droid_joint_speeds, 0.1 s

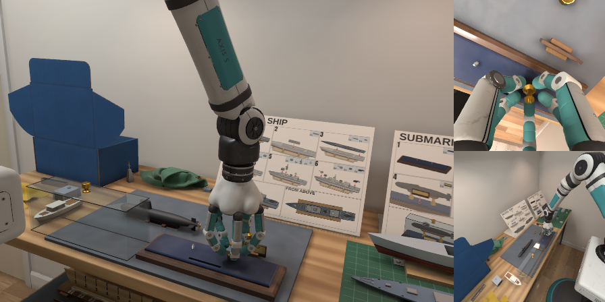R joints 25 41 110 0 30 88, 508 -208 59, 0 0 -100, -39 -92 0, 28, tips 0 -22 146, 20 -7 146, 13 18 146, -13 18 146, -21 -7 146. Torso joints 757. Camera -43 -455 421, 87 43 -26, 45 -89 5

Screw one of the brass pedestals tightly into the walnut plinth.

[-0.01, 0.00, 0.01, -0.04, 0.00, -1.96, 0.82, 0.000, 0.000, 0.000, 0.000, 0.000, 0.000, 0.000, 0.000, 0.000, 0.000, 0.000, 0.000, 0.000, 0.000, 0.000, 0.000]
